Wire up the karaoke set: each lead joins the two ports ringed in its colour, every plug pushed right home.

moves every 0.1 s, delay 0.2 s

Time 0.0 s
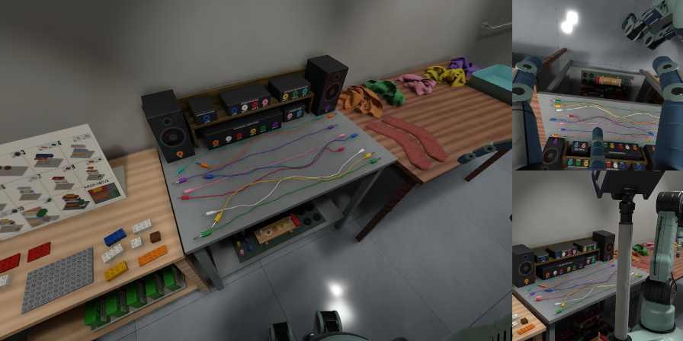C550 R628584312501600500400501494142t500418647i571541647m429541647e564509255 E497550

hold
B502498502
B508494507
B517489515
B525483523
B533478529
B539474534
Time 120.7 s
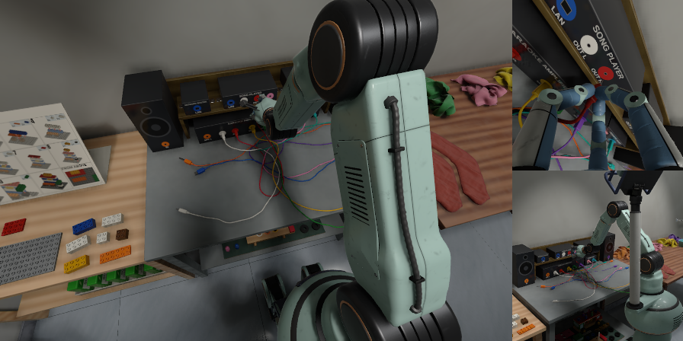C558 R505635408479546586579456543004t500487646i504502644m489508646e532533310 E485558

hold
hold
R500501502499501500500
R499501504498501499500
R498501506497501499500
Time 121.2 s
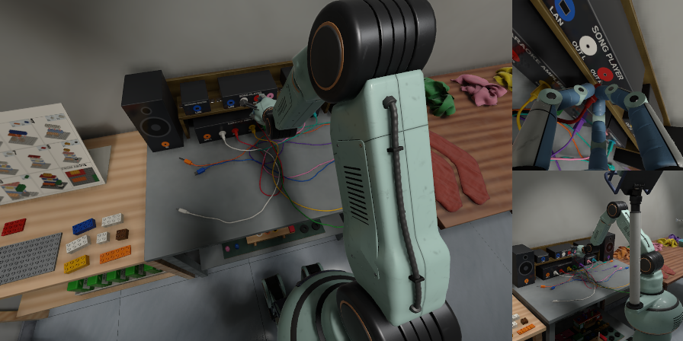C558 R505635408479546586579456543005t500487646i504502645m489508646e532533311 E485558

R498500507497501499500
R498500507498501500500
R498499507
R498500506
R499500505
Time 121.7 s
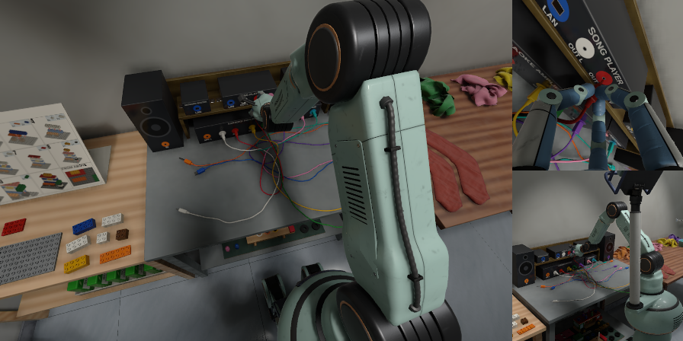C558 R504636412481550585579457543005t500487646i504502645m489508646e532534311 E485558

hold
hold
hold
R499500503t500506497i496498498m506493496
R499500505t500510495i492495495m511490493
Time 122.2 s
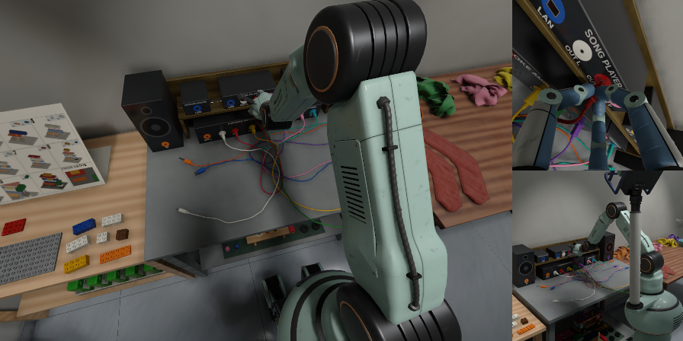C558 R504636413481550585579457543005t500487646i504502645m489508646e532535312 E485558

R499500505t500512494i489494493m514489491
R498501506t500514493i487493491m516488489
R498502506t500515492i486492490m518487488
R498502506t500516491i486492489m519487486
R498502507
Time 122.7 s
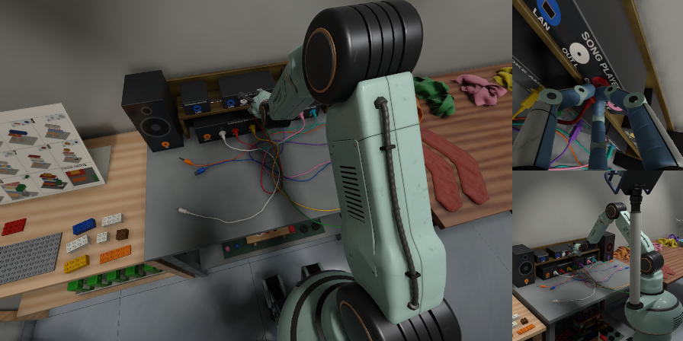C558 R503636415481550585579457543003t500488645i503501644m489507646e531535313 E485558

R498503508i486492490
R498503508
R498503508
hold
hold
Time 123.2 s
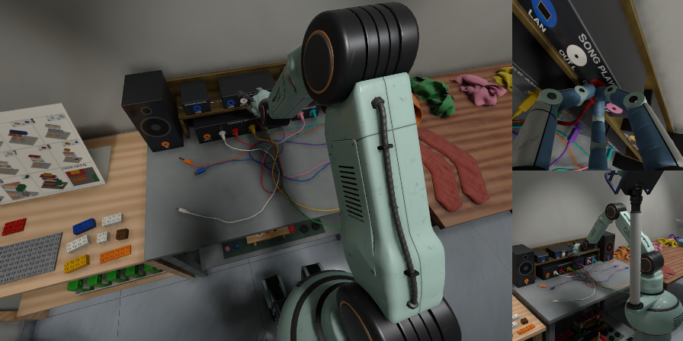C558 R503636417481549585580457543002t500488645i503501644m489507645e531536314 E485558

hold
R499502503t500508496i493496496m510493494
R501500499t500500501i499500500m501500500
R501500499t500498500i502501500m498501500
R500500499t500496500i503502500m496501500
R500500498t500496499i504502499
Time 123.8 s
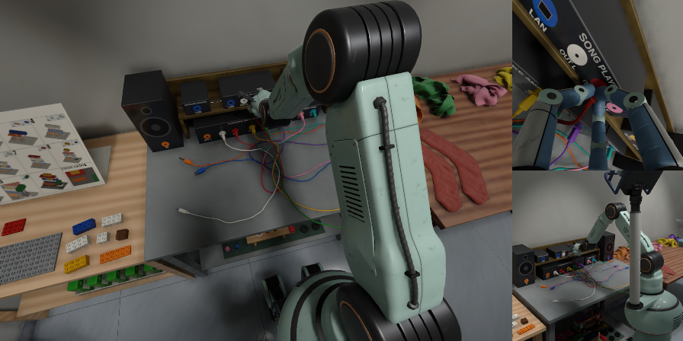C558 R504636416481550585579457543005t500487646i503502644m488509646e531536313 E485558

R501500498m498501500
R501500498t500501500i502501500
Rt500500501i507504502m499500500
Rt500499501i508505502
Rt500498501i508505503m499499501
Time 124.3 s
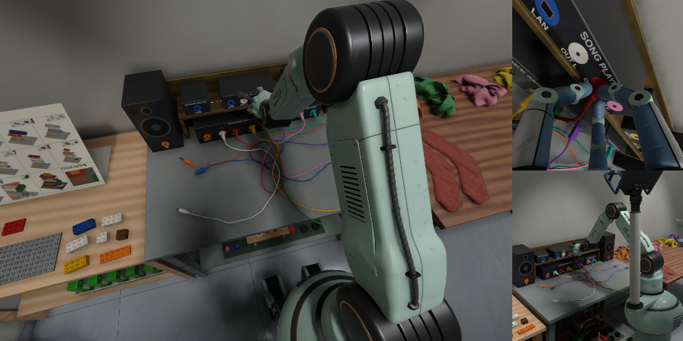C558 R504636415481550585579457543012t500484645i507504644m485510646e531535313 E485558

R500500499t500498501
R502495494
R506490489
R516487482
R527487477499502500500
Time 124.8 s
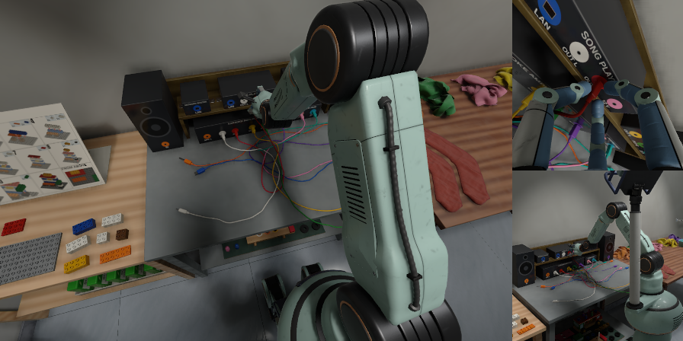C558 R504634413481549585579457543020t500482647i516509647m484509647e532534311 E485558

R537490476499509500500
R544495477499515500500t500498500i502501500m498501500
R547501478499518499500
R549505480499519499500
R548509482499519500500
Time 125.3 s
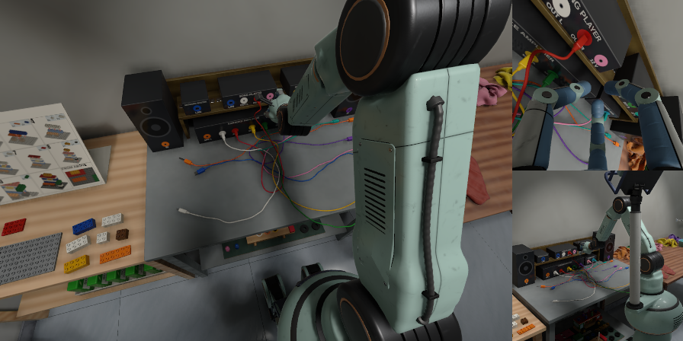C558 R523629401494550586585458531022t500481647i517509647m483510647e537525303 E485558

R549513482499519500500
R547518483499519500500
R546522484499519500500
R545526486499520500500
R543529487499520500500
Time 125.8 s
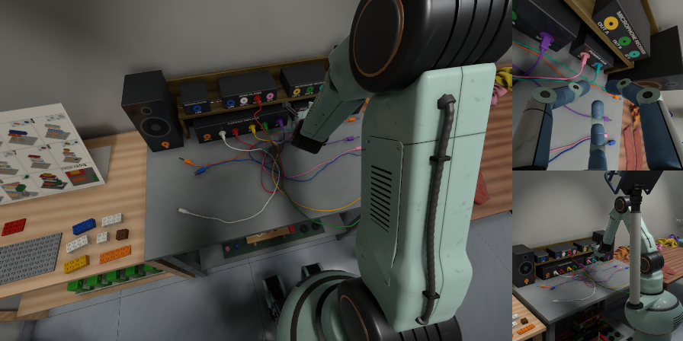C558 R550636391523552582591459501025t500480647i518510647m482510647e541524303 E485558

R542530489499519500500
R542530489499519500500
R543529490500519500500
R543526490500518500500
R540522492500516501500
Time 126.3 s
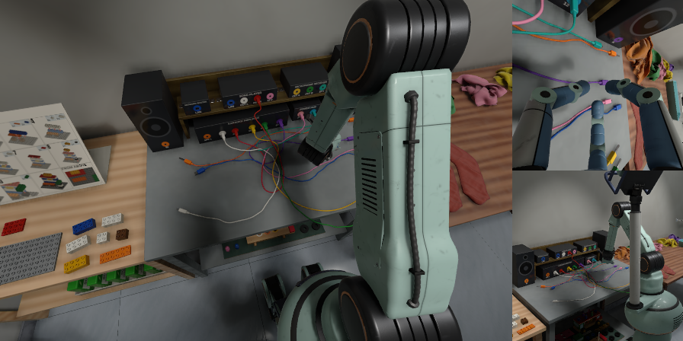C558 R575652384550553568586460469025t500480647i518510647m482510647e543534314 E485558

R535517493500514501500
R529513494499512500500
R522510495499509500500
R512506497500505500500
hold
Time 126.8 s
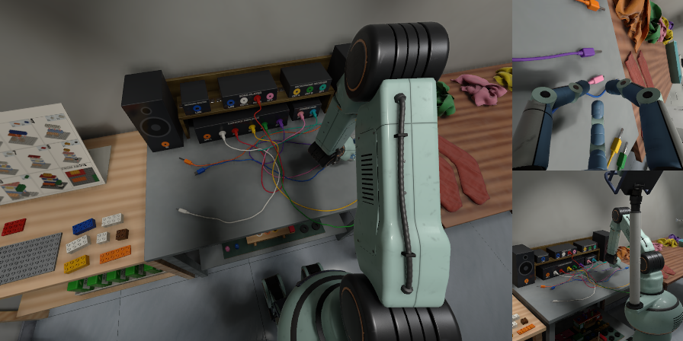C558 R595662380565554553575460448025t500480647i518510647m482510647e550544323 E485558

hold
hold
hold
R506500504500501500500
R512500509
R516501513
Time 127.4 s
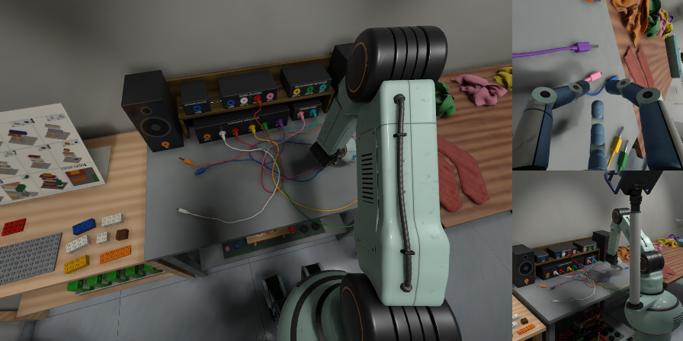C558 R597663380567554551574460445025t500480647i518510647m482510647e551546324 E485558

R518503514500501500500
R516507512
R513510510
R508512506
R503512502
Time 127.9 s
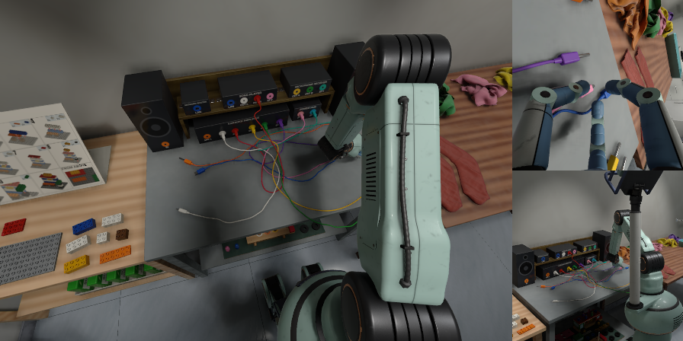C558 R606665386568554549573460444025t500480647i518510647m482510647e556549326 E485558

R501509501
R500506501500499500500
R498504502500495500500
R497502505500491501500
R497500507500488501500
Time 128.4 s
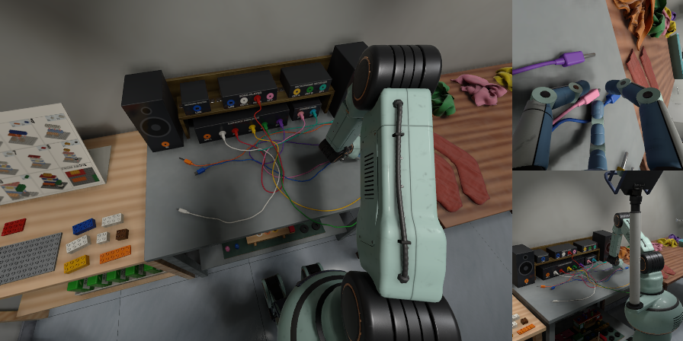C558 R607670388567554551573460445025t500480647i518510647m482510647e558554328 E485558

R497499508500486500500
R496500508500486500500
R496500508500487500500
R497500508500488500500
R498500506500490501500
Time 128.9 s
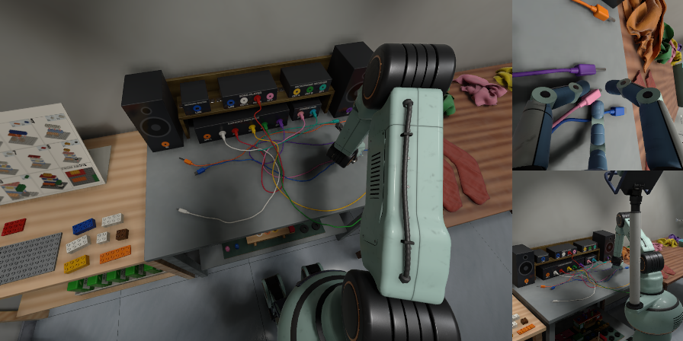C558 R605670392553555564584460464025t500480647i518510647m482510647e562553328 E485558

R500502501
R502503498
R502504498
R501505499
Rm499500500
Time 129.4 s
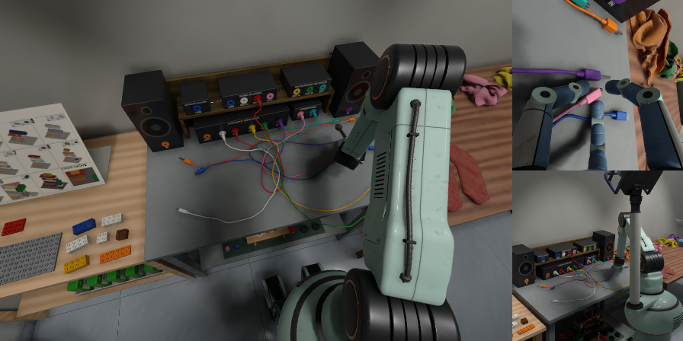C558 R604671394546555570588461474024t500480647i518510647m483510647e565554327 E485558

hold
Rm497500500
Rt500499500m496500501
Rt500505500i495497500m501497501
R501504500
R501505500m502497501
Rt500500501i495497500
Rt500499500i495497500m498498500
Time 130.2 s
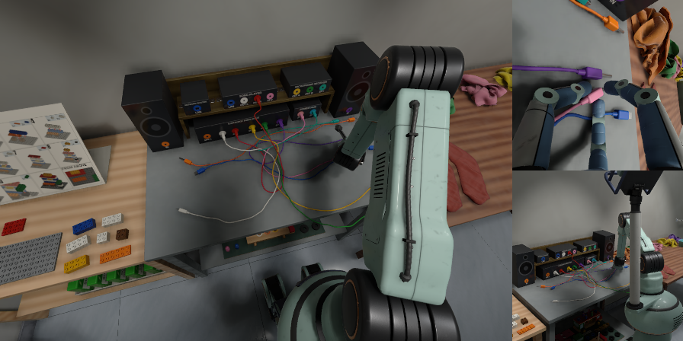C558 R605672394546555570588461473017t500484646i515508647m486510647e566554328 E485558

Ri495497500
Ri495497499
Ri495497500
Ri495497500
Ri495497500
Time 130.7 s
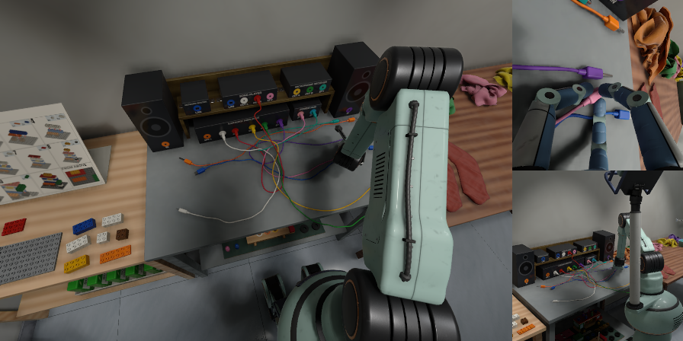C558 R605672394546555570588461473011t500485646i508505647m487511646e566555328 E485558

Rt500501500i497499498m501496499
R500502500t500504498i493496495m505494497
R497497501500499500500t500508497i489494492m509492495
R492490501501498500500
R482483501501494499500t500505498i492496495m507494496
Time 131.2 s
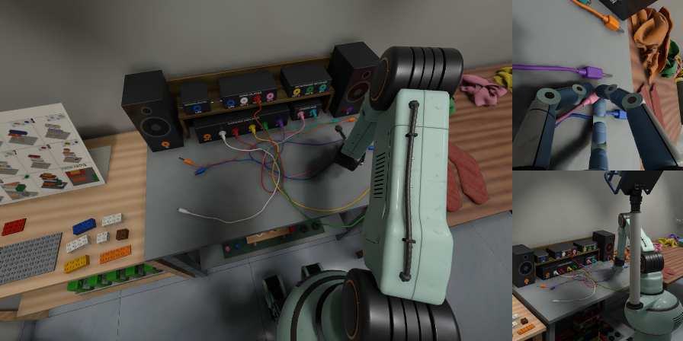C558 R605672393546555570588460473008t500485646i505503647m488510646e566555328 E485558

R473478503501489499500t500504498i494497496m505495497
R465477504501486499500
R460478505501485499500m506494497
R457478506501485499500
R456478508502484500500t500505498i492497495
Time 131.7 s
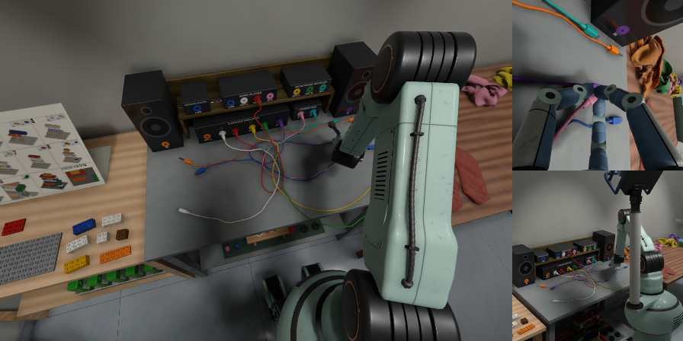C558 R593663395536553577590459486006t500486646i504501646m488509646e561546324 E485558

R456478509502483500500t500506498i491496495m508493496
R458479509502484499500m508493495
R457479510502484500500
R458479510501484500500t500506497
R458479511501483500500
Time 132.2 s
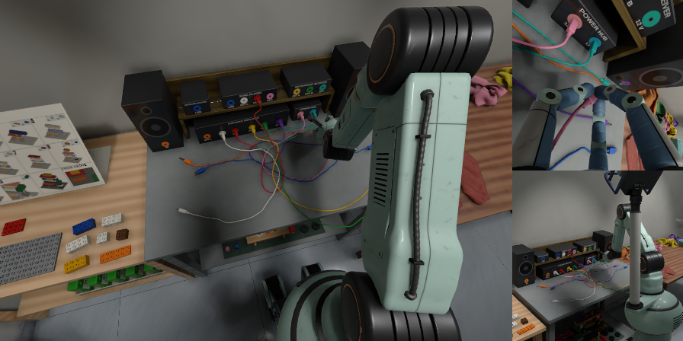C558 R568651399512550586590457512005t500486646i504501646m489509646e554537318 E485558

R458480512502484500500
R456480512502484500500
R455482511502483500500
R456485511502484500500
R459490510501486501500
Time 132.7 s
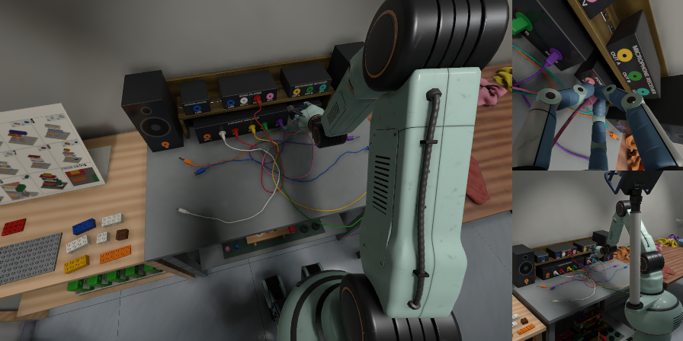C558 R543639405486548587582456537005t500486646i503501646m489509646e549532312 E485558

R463495510501490501500t500505498i493497496m506494496
R471499509501495500500i492496495m507493496
R479501509500497500500t500504499i494498497m505495497
R487502509
R495502505t500504498
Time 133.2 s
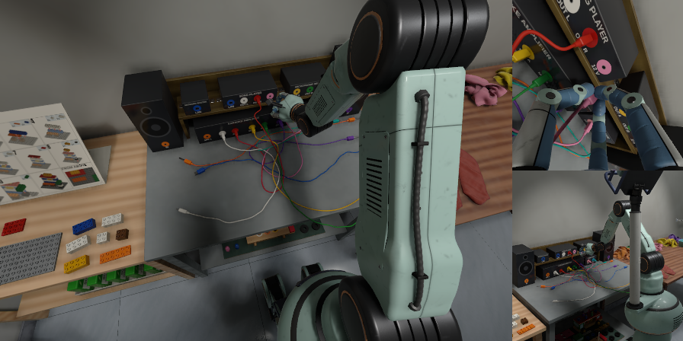C558 R522635410468546583572455552005t500486646i504501646m489509646e544532312 E485558

R499501501
hold
hold
hold
R500501503500499500500
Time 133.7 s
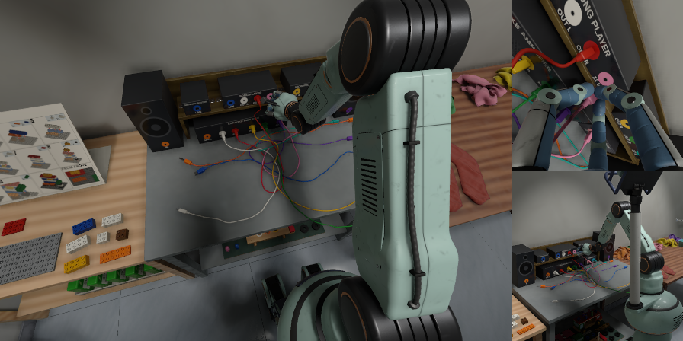C558 R518635412467546583572455553006t500486646i504501646m489509646e543534314 E485558

R499501505499498499500
R499500507497497499500
R498500508497497499500
R498500509498498499500
R498500508
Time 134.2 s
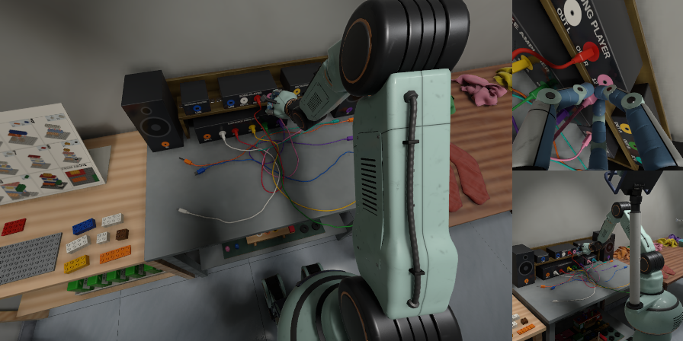C558 R518635415465548580569456557006t500486646i504501646m489509646e543534314 E485558

R499499507500499500500
R499500505
R499500503
hold
Rt500505498i494497496m506494496
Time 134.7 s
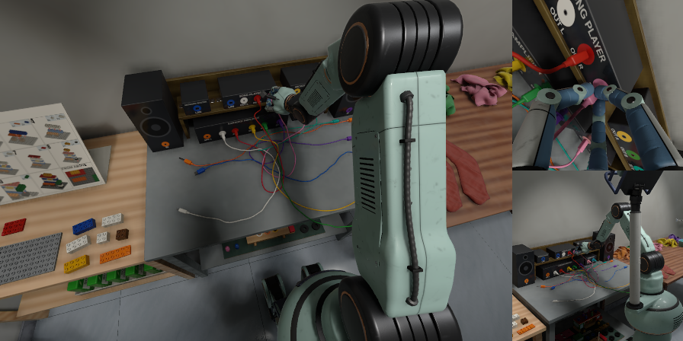C558 R517635418464550579568456559005t500486646i503501646m488509646e543536316 E485558

Rt500506497i493496495m507494495
Rt500509496i490495493m510492494
R499501503t500513494i485492489m515489490
R499501504t500511495i487494491m513491492
R499502505t500512494i486493490m516489490
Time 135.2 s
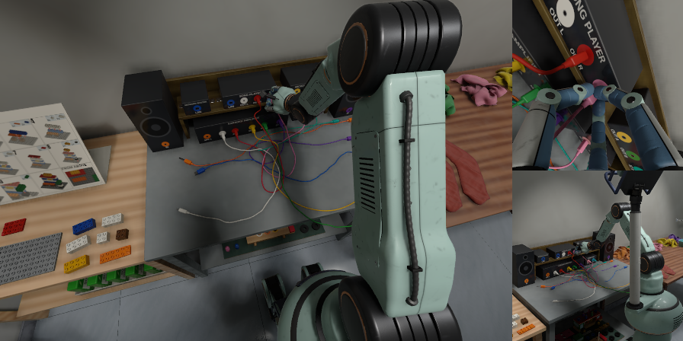C558 R517635419464550579568456559004t500486646i503500645m489508646e543536316 E485558

R498503506t500513493i484492488m518488489
R498504507t500515492i482491486m519487487
R498504507
R498505506
R498505506m520488487
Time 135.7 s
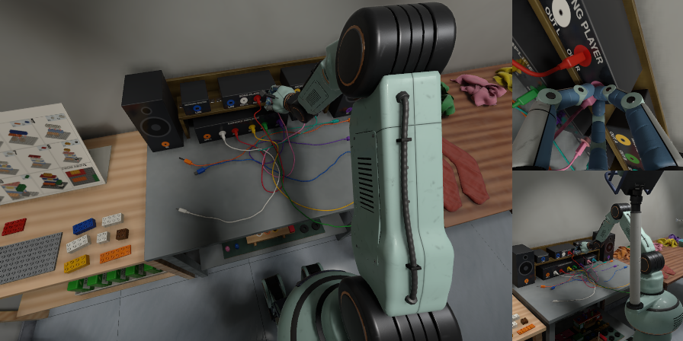C558 R516635421464549579568456559004t500487645i503500645m489508646e543537317 E485558

hold
R498505506
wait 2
R499503502t500508497i490495494m510494495
R501501499t500501500i499500500m501500500
R501500499t500498500i502501500m498501500
R501500499t500496500i503502500m496502500
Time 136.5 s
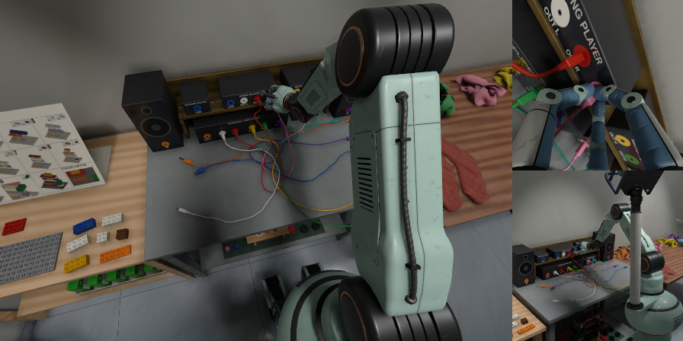C558 R516635421464549579568456559004t500487645i503500645m489508646e543537317 E485558

R501500499t500494500i511506500m495502500
R501500498t500493500i512508500m495501500
Rt500496500i510507501m498500500
Rt500501500
hold
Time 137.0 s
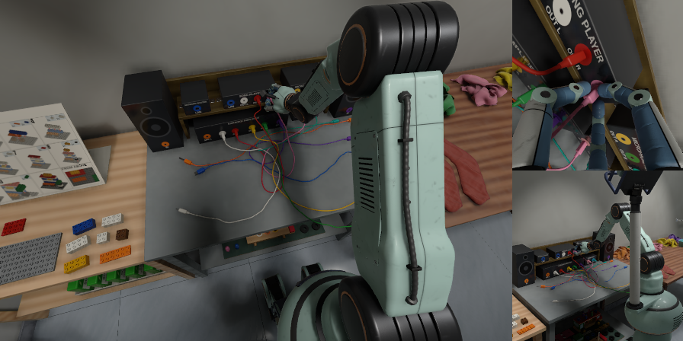C558 R517635419464550579568456559018t500480646i511505645m484510646e543537316 E485558

Ri501501501m500499501
R500499499
R501495493
R501490486
R498487476
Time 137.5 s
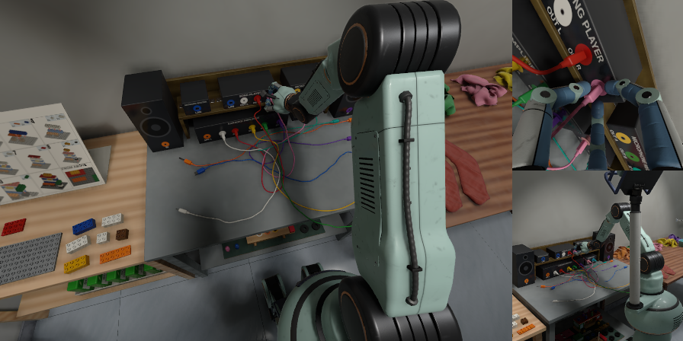C558 R517635419464550579568456559023t500481646i517509647m483510647e543536316 E485558

R493486466
R486490458
R480496454i499500499m502500499
R477501454499497500500i499500500m501500500
R474504454499492500500
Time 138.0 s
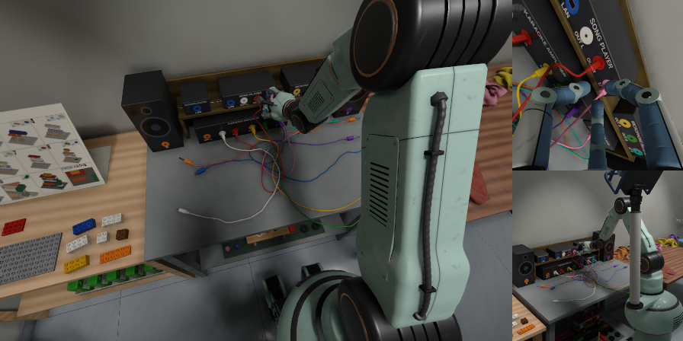C558 R513629402464549579568456559022t500481646i517509647m483509647e542526306 E485558

R473507456499487500500
R473509457499484500500
R473512457498482500500
R473513458498482500500
R473515460498482500500
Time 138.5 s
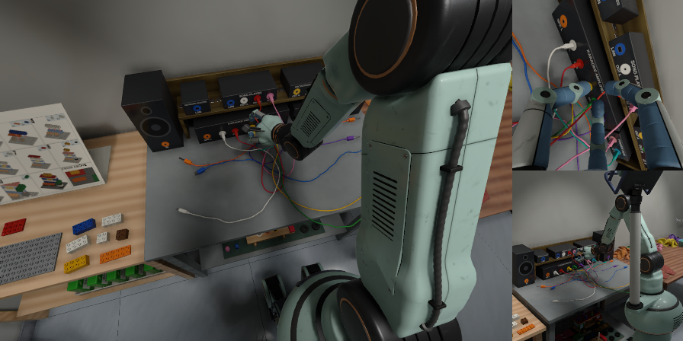C558 R498632376449551570555457572022t500481646i516509647m484510647e539521299 E485558

R472517460498481500500i501500500
R473519460498481500500
R472521460498482500500
R472523461498482500500
R472523463499482500500
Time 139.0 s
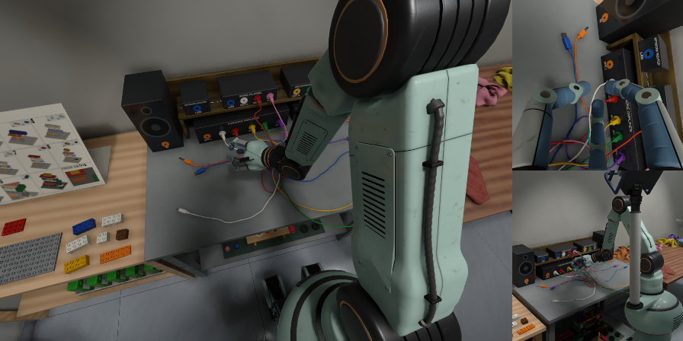C558 R483641353430553548528459587022t500481646i517509647m484510647e535524301 E485558

R471523463499484500500
R470522463499486499500
R470521464499492499500
R470520464
R473518467
